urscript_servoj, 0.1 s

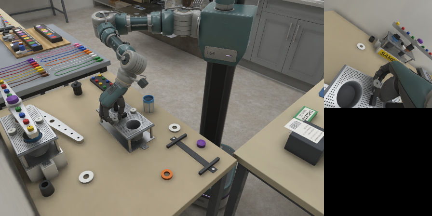R joints 90 67 -98 122 49 -84 94, 503 -269 887, -1 1 -100, 83 -56 -1, 16, tips 15 31 124, 24 61 125, 6 62 125, -10 42 56, -22 42 51. Torso joints 626. Base. Camera 1062 175 1458, -73 -33 -60, -40 91 -1
servoj([1.5752, 1.1722, -1.7146, 2.1335, 0.8532, -1.4690, 1.6335])
rq_move(212)
set_thumb([0.015, 0.031, 0.124])
set_index([0.024, 0.061, 0.125])
set_middle([0.006, 0.062, 0.125])
set_ring([-0.010, 0.042, 0.056])
set_little([-0.022, 0.042, 0.051])
set_torso([0.626])
set_base([0.000, 0.000, 0.0000])

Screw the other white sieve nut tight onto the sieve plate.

servoj([1.5353, 1.0090, -1.6622, 2.0253, 0.9446, -1.7990, 2.0547])
rq_move(252)
set_thumb([0.019, 0.052, 0.116])
set_index([0.022, 0.050, 0.121])
set_middle([0.006, 0.052, 0.120])
set_ring([-0.010, 0.043, 0.056])
set_little([-0.021, 0.041, 0.052])
set_base([0.000, 0.000, 0.0004])
